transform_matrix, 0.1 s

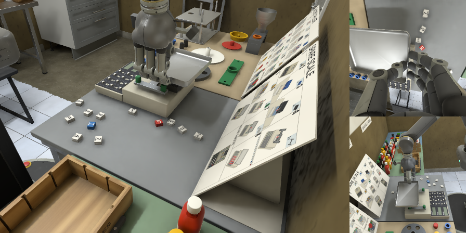R 541 315 153, -1 19 -98, 7 -98 -19, 0, tips 0 -12 175, 30 10 177, 0 9 178, -30 9 177. Camera 847 -178 470, -35 69 -63, 86 50 7
matrix: 0.998 0.067 -0.006 0.541 0.067 -0.980 0.188 0.315 0.007 -0.188 -0.982 0.153; gripper: 0.000; thumb: 0.000 -0.012 0.175; index: 0.030 0.010 0.177; middle: 0.000 0.009 0.178; ring: -0.030 0.009 0.177

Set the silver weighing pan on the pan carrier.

matrix: 0.998 0.069 -0.013 0.505 0.070 -0.979 0.193 0.313 0.000 -0.193 -0.981 0.149; thumb: 0.000 0.019 0.157; index: 0.030 -0.005 0.171; middle: 0.000 -0.007 0.170; ring: -0.030 -0.006 0.170
